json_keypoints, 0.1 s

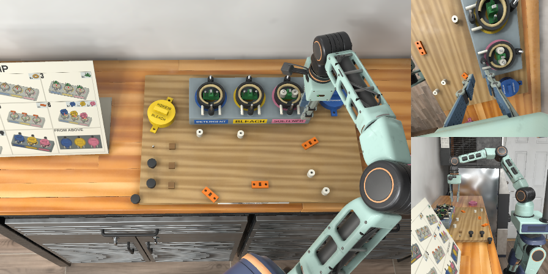R 537 -109 130, 0 0 -100, 100 0 0, 30. Base. Camera -56 188 1239, 42 -1 -91, -1 -100 1
{"arm": {"points": [537.2, -109.0, 250.4, 512.6, -109.4, 130.4, 562.2, -109.5, 130.5]}, "base": [0.0, 0.0, 0.000]}

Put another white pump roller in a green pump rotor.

{"arm": {"points": [487.8, -115.7, 233.4, 462.5, -115.7, 113.6, 512.1, -115.8, 113.3]}}
